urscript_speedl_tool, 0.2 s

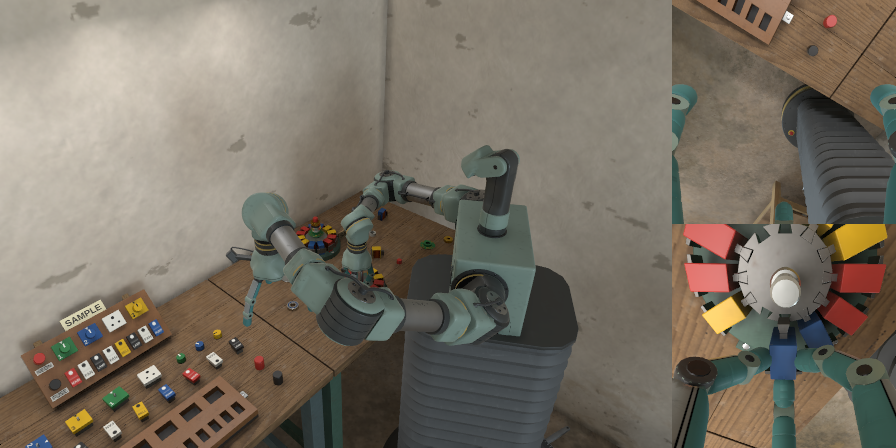R 43 1070 1261, 0 100 0, 73 0 -68, 19, tips 0 -19 146, 15 9 145, -13 8 145. L -152 779 872, 0 100 0, -29 0 96, 142, tips 0 82 147, 71 -41 147, -71 -41 147. Base. Camera 1159, -1 55 84, 100 2 0

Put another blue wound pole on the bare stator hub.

speedl(in_tool([0.000, 0.001, 0.008, 0.00, 0.00, 0.04]), a=5) # right
rq_move(249) # right
set_thumb([0.000, 0.000, 0.000]) # right
set_index([0.000, 0.000, 0.000]) # right
set_middle([0.000, 0.000, 0.000]) # right
speedl(in_tool([0.000, 0.000, 0.000, 0.00, 0.00, 0.00]), a=5) # left
rq_move(0) # left
set_thumb([0.000, 0.000, 0.000]) # left
set_index([0.000, 0.000, 0.000]) # left
set_middle([0.000, 0.000, 0.000]) # left
set_base([0.000, 0.000, 0.00])
